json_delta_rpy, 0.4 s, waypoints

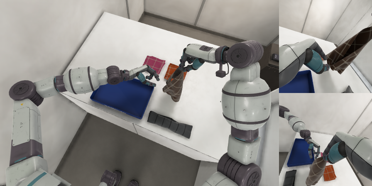R 809 -75 1212, -16 23 -96, 40 91 15, 0, tips 17 49 153, 25 62 154, 9 56 78. L 790 45 989, -5 -89 -46, -100 6 0, 8, tips 22 -38 153, 23 -79 154, 9 -54 93. Base. Camera 404 -83 1847, 30 20 -93, 45 -89 -4

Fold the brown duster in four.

{"right": {"position": {"x": 0.1, "y": 0.0, "z": 0.3}, "thumb": {"thumb_x": 5.5, "thumb_y": 13.3, "thumb_z": -4.0}, "index": {"index_x": 2.3, "index_y": -12.9, "index_z": -5.2}, "middle": {"middle_x": 0.0, "middle_y": 0.1, "middle_z": 0.6}}, "left": {"position": {"x": -5.3, "y": -20.6, "z": -10.0}, "rotation": {"roll": -0.7, "pitch": 0.3, "yaw": -5.4}, "grip": 0.00, "thumb": {"thumb_x": 0.6, "thumb_y": -8.7, "thumb_z": -1.7}, "index": {"index_x": 1.2, "index_y": 7.9, "index_z": -1.7}, "middle": {"middle_x": -0.2, "middle_y": 0.6, "middle_z": -4.5}}, "base": {"forward": 0.2, "left": 0.3, "turn_left": 0.0}}
